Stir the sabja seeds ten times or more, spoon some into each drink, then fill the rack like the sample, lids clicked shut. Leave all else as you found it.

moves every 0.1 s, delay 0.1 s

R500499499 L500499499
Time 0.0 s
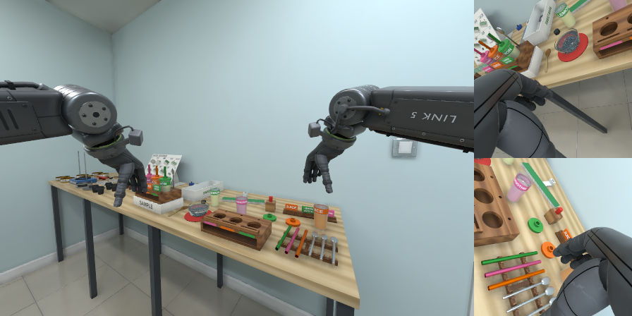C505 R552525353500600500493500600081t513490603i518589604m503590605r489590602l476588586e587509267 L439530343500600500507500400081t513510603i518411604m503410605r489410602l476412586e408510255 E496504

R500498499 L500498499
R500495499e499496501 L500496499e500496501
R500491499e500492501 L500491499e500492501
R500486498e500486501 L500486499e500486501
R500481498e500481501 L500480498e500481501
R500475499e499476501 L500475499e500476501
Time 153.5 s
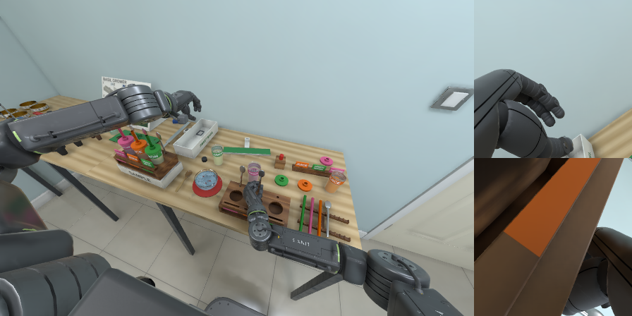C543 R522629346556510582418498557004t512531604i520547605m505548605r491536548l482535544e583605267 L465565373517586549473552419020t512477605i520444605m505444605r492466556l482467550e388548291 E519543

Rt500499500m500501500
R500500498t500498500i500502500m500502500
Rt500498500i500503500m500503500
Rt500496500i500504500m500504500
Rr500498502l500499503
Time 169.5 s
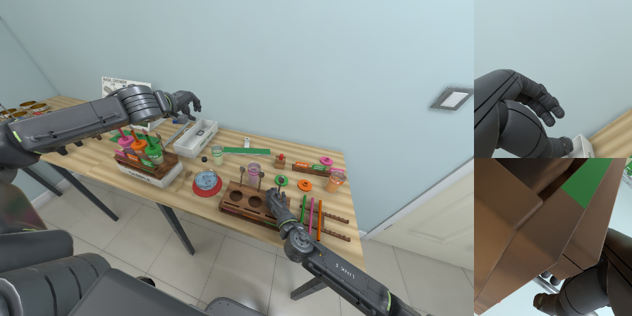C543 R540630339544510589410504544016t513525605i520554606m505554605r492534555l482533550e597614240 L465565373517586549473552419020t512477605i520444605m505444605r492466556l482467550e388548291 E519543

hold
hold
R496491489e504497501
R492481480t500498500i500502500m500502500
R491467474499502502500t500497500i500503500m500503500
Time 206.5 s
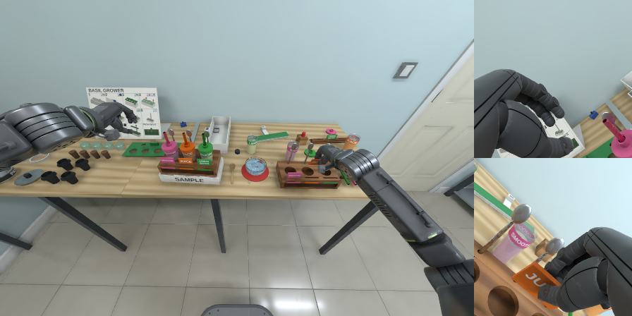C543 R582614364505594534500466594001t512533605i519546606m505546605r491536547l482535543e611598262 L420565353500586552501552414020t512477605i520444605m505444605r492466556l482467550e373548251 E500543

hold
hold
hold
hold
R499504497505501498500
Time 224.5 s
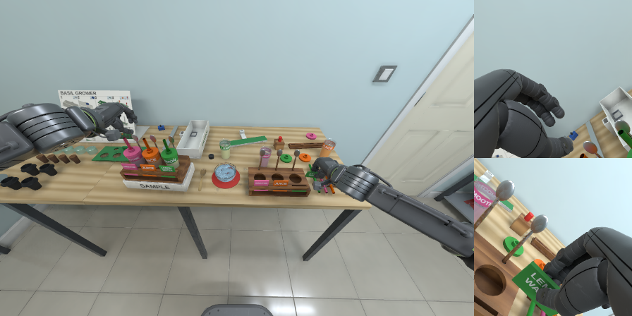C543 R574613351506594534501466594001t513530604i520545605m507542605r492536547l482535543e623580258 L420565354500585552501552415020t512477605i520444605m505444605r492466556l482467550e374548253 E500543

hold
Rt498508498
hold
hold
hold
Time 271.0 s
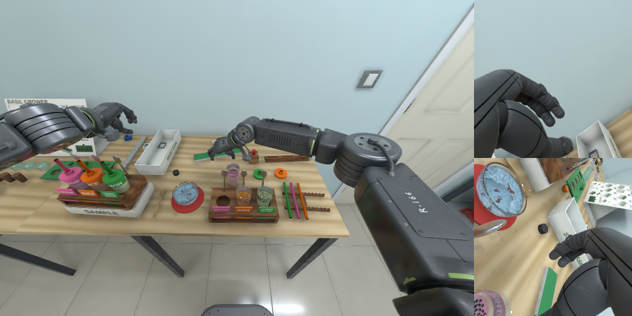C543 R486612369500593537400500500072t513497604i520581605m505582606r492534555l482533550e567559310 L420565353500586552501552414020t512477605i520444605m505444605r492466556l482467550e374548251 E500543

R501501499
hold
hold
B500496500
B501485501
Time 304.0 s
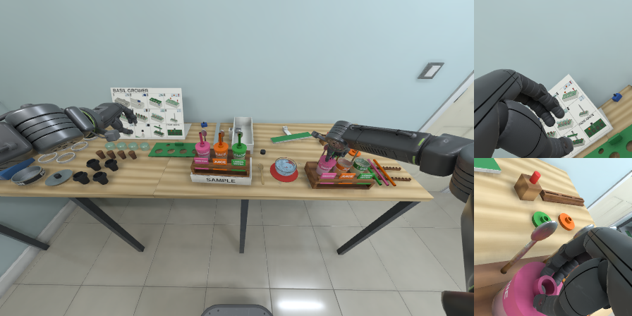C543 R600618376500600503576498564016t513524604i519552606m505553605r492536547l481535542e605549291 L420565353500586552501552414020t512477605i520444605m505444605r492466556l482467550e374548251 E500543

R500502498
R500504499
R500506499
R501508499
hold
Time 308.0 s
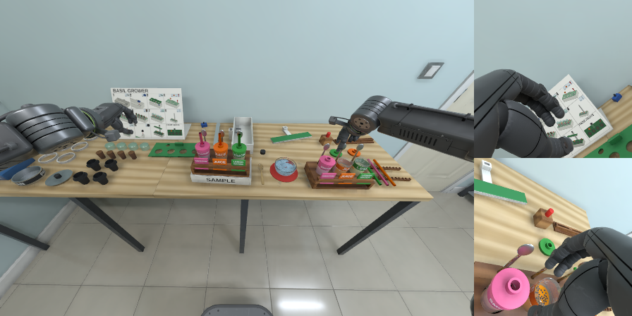C543 R597595369500600500550500587042t513512605i520566605m505567605r492534556l482533550e615541278 L420565353500586552501552414020t512477605i520444605m505444605r492466556l482467550e373548251 E500543

hold
hold
hold
B501498500
B505492500
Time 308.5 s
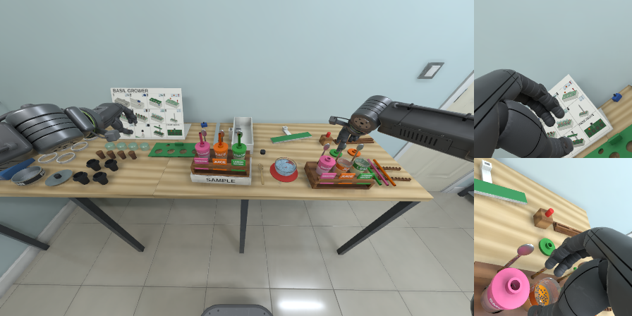C543 R598595369500600500550500587042t513512605i520566605m505567605r492534556l482533550e615541279 L420565353500586552501552414020t512477605i520444605m505444605r492466556l482467550e374548251 E500543

B512483500
B519473500
B524465500
B529458500
B533452500
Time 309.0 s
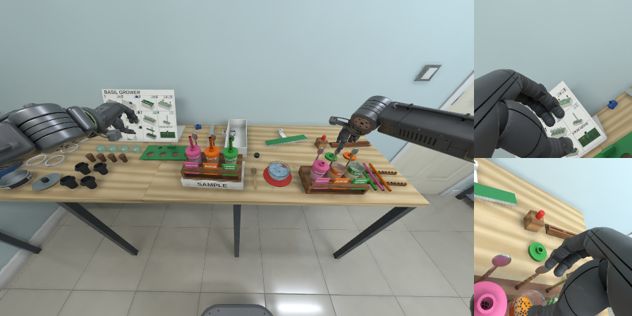C543 R598595370500600500550500587042t513512605i520566605m505567605r492534556l482533550e613541277 L421565354500586552501552414020t512477605i520444605m505444605r492466556l482467550e372547250 E500543

B537447500
R500499498500499500500 B539444501
B540442501
B540442500
R501499498500500500500 B539443500
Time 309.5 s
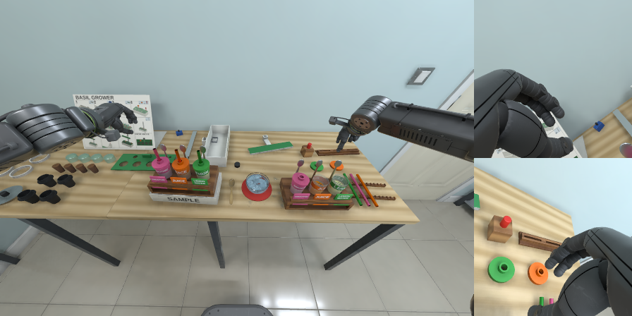C543 R597595369500600500549500587042t513512605i520566605m505567605r492534556l482533550e615541278 L420565353500586552501552414020t512477605i520444605m505444605r492466556l482467550e373548251 E500543

B537446500
R499498498 B534450500
B530457500
B525464500
B519472500
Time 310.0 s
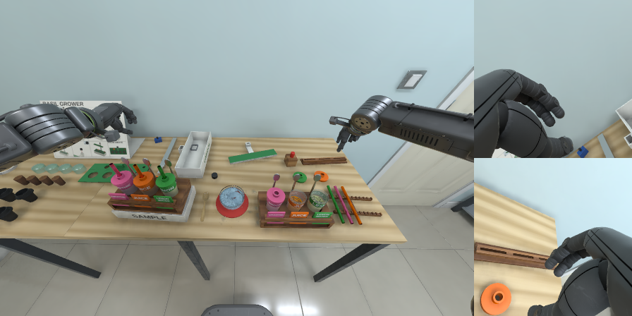C543 R597595369500600500549500587042t513512605i520566605m505567605r492534556l482533550e612541276 L420565353500586552501552414020t512477605i520444605m505444605r492466556l482467550e370548249 E500543

B513480500
B507490500
hold
hold
hold
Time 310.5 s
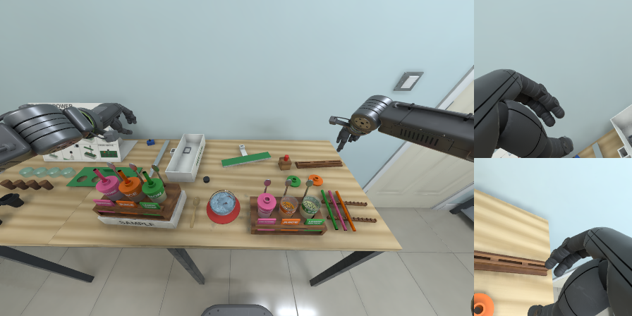C543 R597595369500600500549500587042t513512605i520566605m505567605r492534556l482533550e614541278 L420565353500586552501552414020t512477605i520444605m505444605r492466556l482467550e373548250 E500543

hold
hold
hold
hold
hold
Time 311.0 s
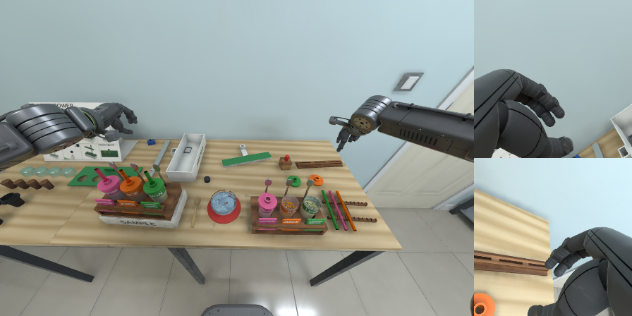C543 R597595369500600500549500587042t513512605i520566605m505567605r492534556l482533550e614541278 L420565353500586552501552414020t512477605i520444605m505444605r492466556l482467550e373548251 E500543

hold
hold
hold
R500502499
R500514499
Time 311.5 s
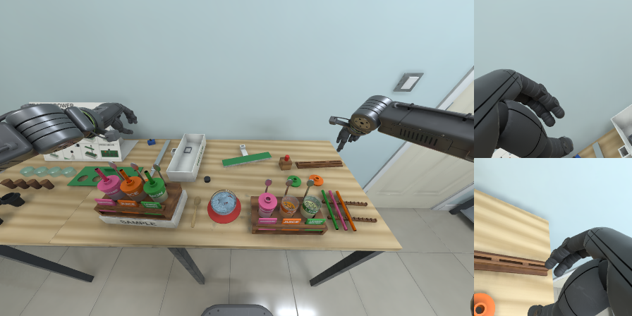C543 R597595369500600500550500587042t513512605i520566605m505567605r492534556l482533550e615541278 L420565353500586552501552414020t512477605i520444605m505444605r492466556l482467550e373548251 E500543

R501529499
R501545499
R502555498
R501561498e495520511
R501561498e493521513
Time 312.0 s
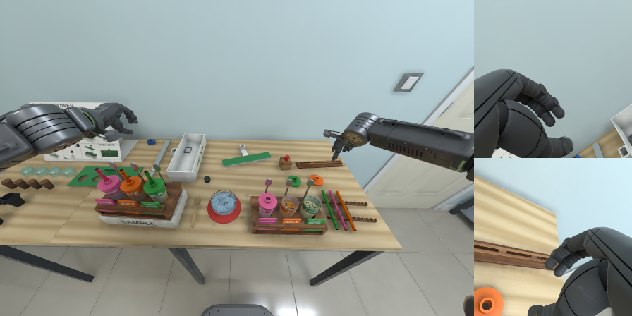C543 R598612369500600500550500587042t513512605i520567605m505567605r492534556l482533550e614547281 L420565353500586552501552414020t512477605i520444605m505444605r492466556l482467550e373548251 E500543

R501555498e492519513
R501545498
R500529498
hold
R501505499
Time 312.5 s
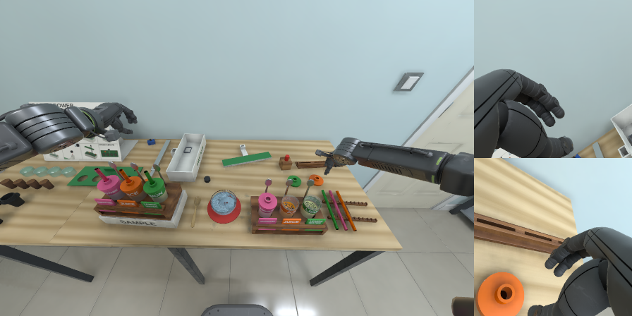C543 R598628369500600500549500587042t513512605i520567605m505567605r492534556l482533550e612552284 L420565353500586552501552414020t512477605i520444605m505444605r492466556l482467550e373548251 E500543

hold
hold
R500499499
R497505500
R493517503
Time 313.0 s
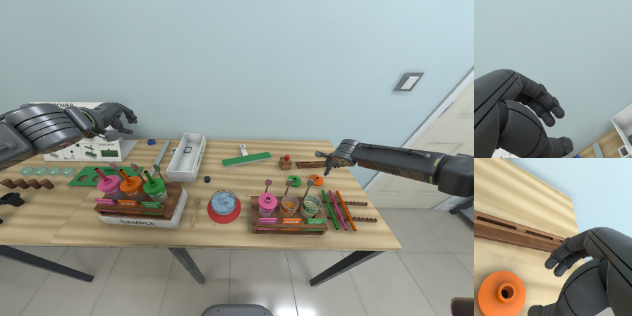C543 R598629369500600500549500587042t513512605i520567605m505567605r492534556l482533550e612553284 L420565353500586552501552414020t512477605i520444605m505444605r492466556l482467550e373548251 E500543

R490526505
R490530505
R493528503
R495525501
R498522500
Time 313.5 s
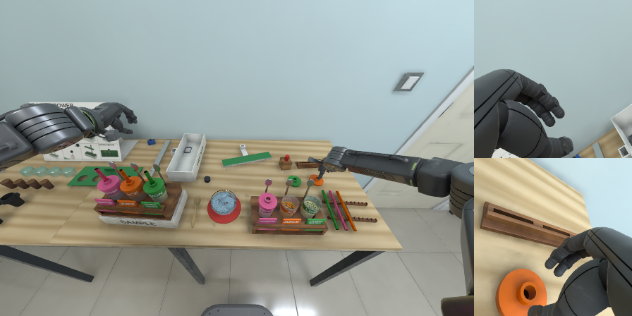C543 R595639371500600500549500587042t513512605i520567605m505567605r492534556l482533550e609557288 L420565353500586552501552414020t512477605i520444605m505444605r492466556l482467550e373548251 E500543

R499521499e492511507
R500517499e493509506
Re495504504
hold
hold
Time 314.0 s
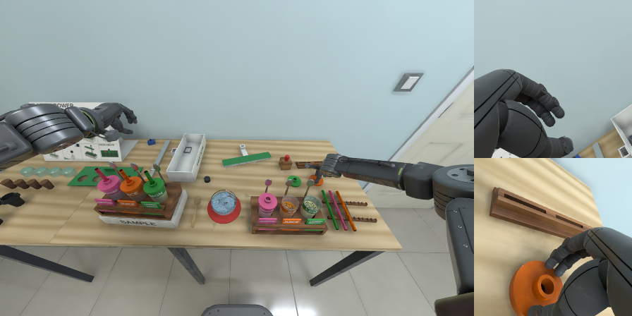C543 R595646371500600500549500587042t513512605i520567605m505566605r492534556l482533550e606562290 L420565353500586552501552414020t512477605i520444605m505444605r492466556l482467550e373548251 E500543

Rt500505500i500495500m500495500
hold
Rt500505500i500495500m500495500
Rt500505500i500495500m500495500
Rt500505500i500495500m500495500
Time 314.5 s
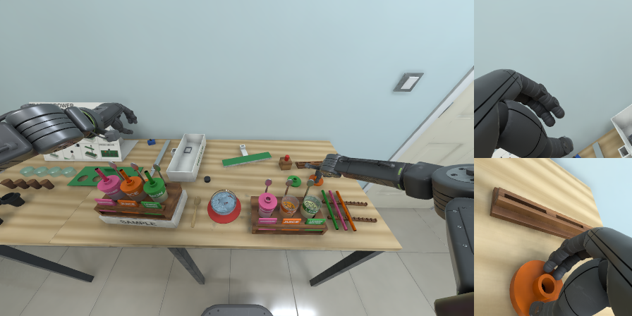C543 R595646371500600500549500587031t513517605i520560605m505561605r492534556l482533550e606561290 L420565353500586552501552414020t512477605i520444605m505444605r492466556l482467550e373548251 E500543

Ri500495500m500495500
Rt500505500i500495500m500495500
Rt500505500i499500500m500495500
Rt500505500i500501500m500495500
Rt500505500m500499500
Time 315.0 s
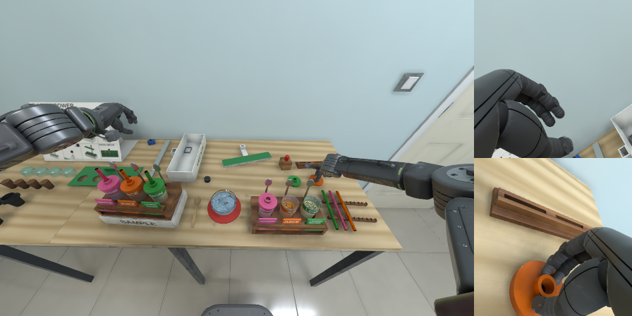C543 R595646371500600500549500587021t513522605i520557605m505554606r492534556l482533550e606561290 L420565353500586552501552414020t512477605i520444605m505444605r492466556l482467550e373548251 E500543

Rt500506498i500496499m500497498r500500499
Rt500511497i499493499m500495498r500500498l501500498
Rt501514495i499492498m500491496r500500497
hold
Rt501514496i499492498r500500498l500500498
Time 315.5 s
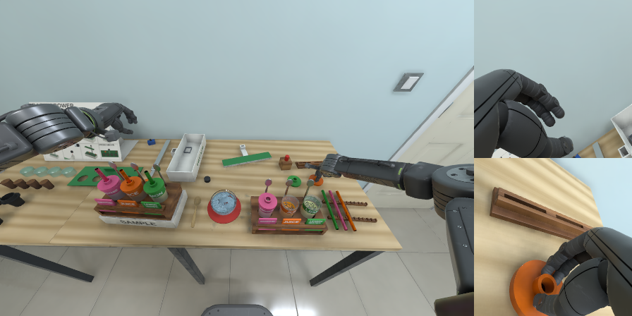C543 R595646371500600500549500587017t513524604i520555605m505553605r492534553l483533548e606561290 L420565353500586552501552414020t512477605i520444605m505444605r492466556l482467550e373548251 E500543

Ri499493498r500500498
Rr500500498l500500498
hold
Rr500500498l500501498
hold
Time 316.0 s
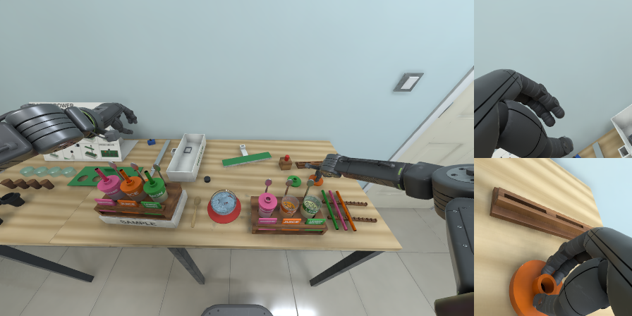C543 R595646371500600500549500587017t513524604i520554605m506553605r492534550l482533545e606561290 L420565353500586552501552414020t512477605i520444605m505444605r492466556l482467550e373548251 E500543

R500498499r500500498l500501498
R500489499500501500500
R500477499501502500500
R500462499501504500500r499501499l500501499
R500450499502507499500e507477494 Le500500501
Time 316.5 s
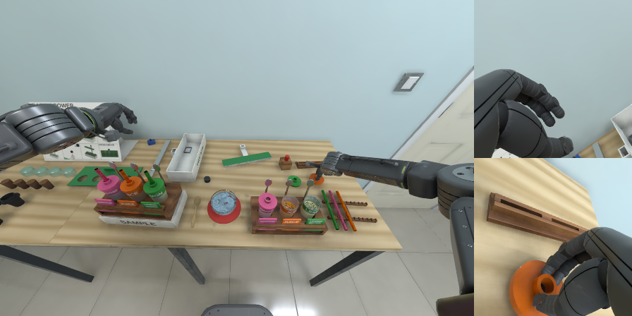C543 R595642371500600500551500586017t513524604i520554605m506553605r492534548l482534543e607560290 L420565353500586552501552414020t512477605i520444605m505444605r492466556l482467550e373548251 E500543

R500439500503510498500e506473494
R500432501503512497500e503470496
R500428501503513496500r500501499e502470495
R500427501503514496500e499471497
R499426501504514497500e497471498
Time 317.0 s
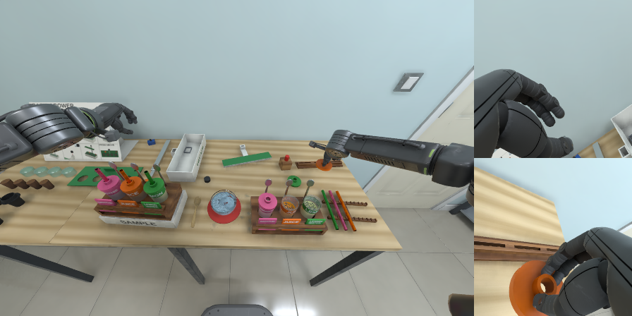C543 R595615372504600505564494577017t513524604i520554605m506553605r491535547l482535543e610548286 L420565353500586552501552414020t512477605i520444605m505444605r492466556l482467550e373548251 E500543

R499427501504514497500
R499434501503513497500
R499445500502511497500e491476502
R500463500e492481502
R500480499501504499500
